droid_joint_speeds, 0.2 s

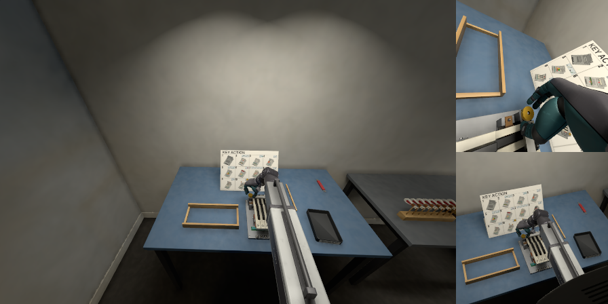R joints 3 85 125 27 -67 -58, 700 48 115, -7 -6 -100, 66 75 -9, 35, tips 15 23 122, 24 72 123, 6 72 123, -9 31 78, -18 32 70. Torso joints 693. Base. Camera 43 173 872, 83 2 -56, 3 -100 0

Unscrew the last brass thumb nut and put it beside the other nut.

[-0.23, -0.02, -0.120, -1.03, 0.74, 2.34, 0.63, 0.000, 0.000, 0.000, 0.000, 0.000, 0.000, 0.000, 0.000, 0.000, 0.000, 0.000, 0.000, 0.000, 0.000, 0.000, 0.000, 0.000, 0.000, 0.00]
